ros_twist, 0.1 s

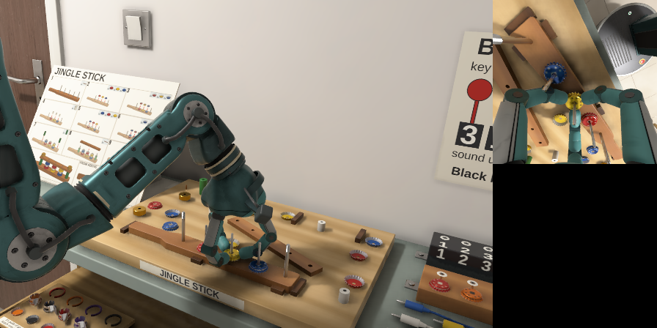R 389 -147 40, 0 0 -100, -49 87 0, 24, tips 0 -21 136, 17 10 136, -17 10 136. Base. Camera -133 -460 414, 82 46 -33, 50 -86 5

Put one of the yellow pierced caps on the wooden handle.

twist: {linear: {x: 0.000, y: 0.000, z: 0.037}, angular: {x: 0.00, y: 0.00, z: 0.00}}
gripper: {position: 0.027}
thumb: {thumb_x: 0.000, thumb_y: -0.019, thumb_z: 0.003}
index: {index_x: 0.017, index_y: 0.014, index_z: 0.003}
middle: {middle_x: -0.018, middle_y: 0.015, middle_z: 0.005}
cmd_vel: {linear: {x: 0.000, y: 0.000}, angular: {z: 0.00}}
